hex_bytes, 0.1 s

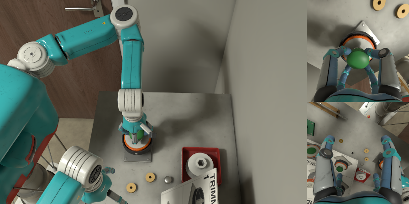R -170 800 224, 0 100 0, 36 0 93, 126, tips 0 -73 123, 72 0 123, 0 72 123, -72 0 123. L -94 950 484, 0 100 1, -3 1 -100, 46, tips 0 30 122, 30 0 122, 0 -30 123, -30 0 122. Camera 1830, -3 84 54, 100 4 0

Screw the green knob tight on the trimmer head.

8008008008008008000008008008008008008008008008008008008008008008007FB7FAADAC0E800800800800800800800800800800800800
